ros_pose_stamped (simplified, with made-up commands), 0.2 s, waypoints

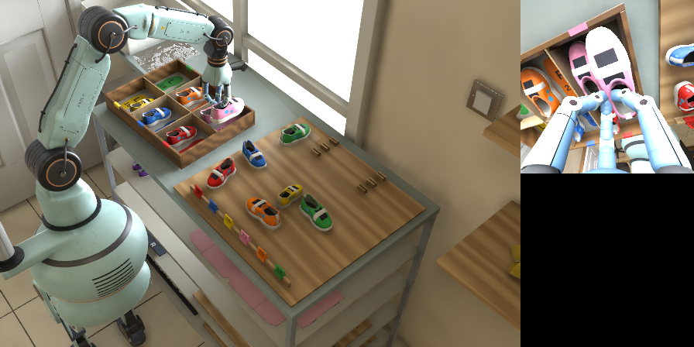R -22 -546 934, 1 5 -100, -69 73 3, 2, tips 0 -7 147, 10 7 147, -6 2 146. Base. Camera -1265 309 2144, 54 -45 -71, -63 -77 1
pose: {position: {x: -0.0221, y: -0.5456, z: 0.9337}, orientation: {x: -0.368, y: 0.929, z: 0.021, w: 0.011}}
gripper: {position: 0.0015}
thumb: {thumb_x: 0.0000, thumb_y: -0.0074, thumb_z: 0.1465}
index: {index_x: 0.0099, index_y: 0.0067, index_z: 0.1471}
middle: {middle_x: -0.0065, middle_y: 0.0024, middle_z: 0.1459}
base: {forward: 0.0000, left: 0.0000, turn_left: 0.000}

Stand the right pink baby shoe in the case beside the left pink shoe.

pose: {position: {x: -0.0239, y: -0.5449, z: 0.9217}, orientation: {x: -0.364, y: 0.931, z: 0.008, w: 0.014}}
gripper: {position: 0.0000}
thumb: {thumb_x: 0.0000, thumb_y: 0.0021, thumb_z: 0.1418}
index: {index_x: -0.0023, index_y: -0.0016, index_z: 0.1396}
middle: {middle_x: 0.0053, middle_y: -0.0033, middle_z: 0.1389}
base: {forward: -0.0001, left: 0.0000, turn_left: 0.000}
